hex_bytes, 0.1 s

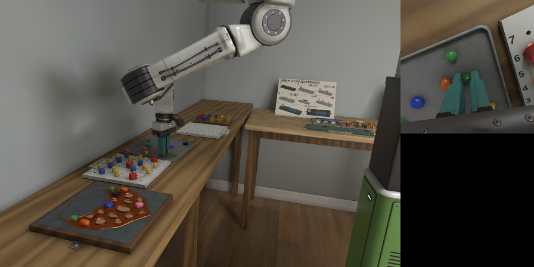R -129 406 1172, 0 100 0, -49 0 -87, 14. Base. Camera 431, 1 27 96, 100 -5 0

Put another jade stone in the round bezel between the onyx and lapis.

8288747858017FF855FEB800800800
